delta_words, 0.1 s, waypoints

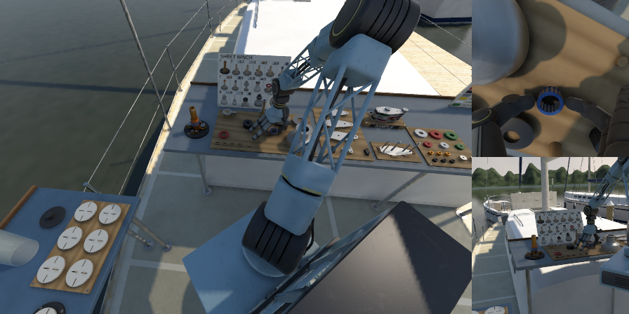R 209 755 759, 0 100 0, -97 0 -25, 51, tips 0 -38 160, 30 123 158, 0 36 162, -30 124 157. Base. Camera 770, 0 79 61, 100 0 0

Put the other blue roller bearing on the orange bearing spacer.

R down 2 cw 1 open 1t500499500i500503497m500501500r500500500 B500500500
